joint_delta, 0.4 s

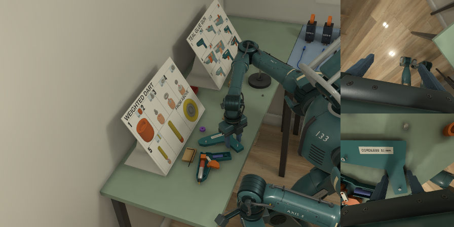R joints 106 61 -106 130 -85 83 -47, 345 -222 837, -1 0 -100, -91 -42 1, 46. L joints 144 54 -126 90 119 -100 29, 440 346 1043, 0 0 -100, 0 -100 0, 110. Torso joints 263. Base. Camera 637 961 2068, -3 -76 -65, -99 13 -10

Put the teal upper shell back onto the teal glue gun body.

R500500500500500500500457 B500500500
